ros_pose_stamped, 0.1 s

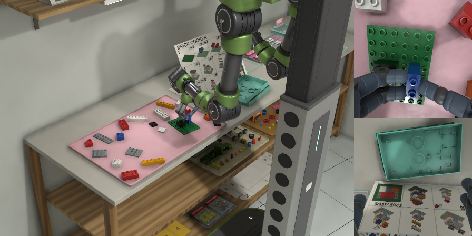R 463 -400 997, 0 0 -100, -9 100 0, 126, tips 0 -75 146, 12 74 147, -12 74 147. L 442 46 817, 1 6 -100, -18 -98 -6, 10, tips 0 13 129, 12 -13 130, -12 -13 130. Base. Camera -833 1528 2034, 57 -63 -53, -74 -68 1
right_pose: {position: {x: 0.4630, y: -0.4003, z: 0.9969}, orientation: {x: 0.044, y: -0.999, z: 0.001, w: 0.001}}
right_gripper: {position: 0.1261}
right_thumb: {thumb_x: 0.0000, thumb_y: -0.0749, thumb_z: 0.1456}
right_index: {index_x: 0.0115, index_y: 0.0737, index_z: 0.1467}
right_middle: {middle_x: -0.0115, middle_y: 0.0737, middle_z: 0.1467}
left_pose: {position: {x: 0.4417, y: 0.0458, z: 0.8173}, orientation: {x: -0.995, y: 0.093, z: -0.003, w: 0.030}}
left_gripper: {position: 0.0097}
left_thumb: {thumb_x: 0.0000, thumb_y: 0.0135, thumb_z: 0.1286}
left_index: {index_x: 0.0115, index_y: -0.0134, index_z: 0.1296}
left_middle: {middle_x: -0.0115, middle_y: -0.0133, middle_z: 0.1297}
base: {forward: 0.0000, left: 0.0000, turn_left: 0.000}

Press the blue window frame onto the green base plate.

right_pose: {position: {x: 0.4632, y: -0.4002, z: 0.9969}, orientation: {x: 0.044, y: -0.999, z: 0.001, w: 0.002}}
right_index: {index_x: 0.0115, index_y: 0.0736, index_z: 0.1467}
right_middle: {middle_x: -0.0115, middle_y: 0.0736, middle_z: 0.1467}
left_pose: {position: {x: 0.4411, y: 0.0468, z: 0.8098}, orientation: {x: -0.995, y: 0.093, z: -0.002, w: 0.030}}
left_gripper: {position: 0.0000}
left_thumb: {thumb_x: 0.0000, thumb_y: 0.0021, thumb_z: 0.1226}
left_index: {index_x: 0.0115, index_y: -0.0029, index_z: 0.1241}
left_middle: {middle_x: -0.0115, middle_y: -0.0027, middle_z: 0.1243}
base: {forward: -0.0002, left: 0.0001, turn_left: 0.000}
